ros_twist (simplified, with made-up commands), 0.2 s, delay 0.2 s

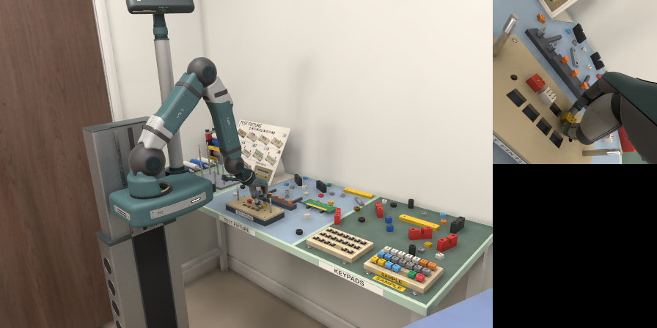R 112 447 907, 16 6 -99, -7 100 5, 6, tips 14 31 124, 16 60 125, 7 45 63. Base. Camera 1138 -514 1518, -72 62 -30, 67 74 -6

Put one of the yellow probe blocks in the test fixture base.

twist: {linear: {x: -0.001, y: -0.004, z: 0.020}, angular: {x: 0.00, y: 0.00, z: 0.00}}
gripper: {position: 0.007}
thumb: {thumb_x: 0.000, thumb_y: 0.000, thumb_z: 0.000}
index: {index_x: 0.000, index_y: 0.000, index_z: 0.000}
middle: {middle_x: 0.000, middle_y: 0.000, middle_z: 0.000}
cmd_vel: {linear: {x: 0.000, y: 0.000}, angular: {z: 0.00}}
